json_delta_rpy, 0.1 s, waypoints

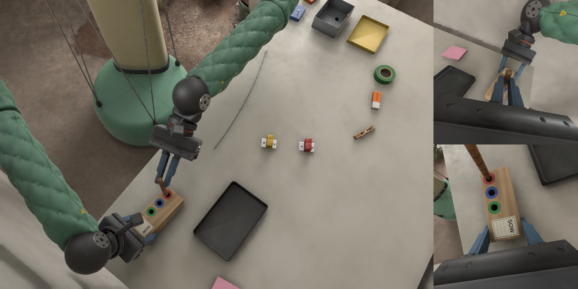R 836 227 28, -38 32 -87, 65 76 0, 60. L 743 287 144, 80 -32 -51, -37 -93 0, 10. Camera 986 419 924, -40 -1 -92, -2 100 0

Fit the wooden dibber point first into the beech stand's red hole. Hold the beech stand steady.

{"right": {"position": {"x": 0.4, "y": -0.4, "z": 0.3}, "rotation": {"roll": -0.1, "pitch": 0.0, "yaw": 0.8}, "grip": 0.45}, "left": {"position": {"x": 0.1, "y": 0.2, "z": 0.1}, "rotation": {"roll": -0.2, "pitch": -0.1, "yaw": 0.0}, "grip": 0.00}}
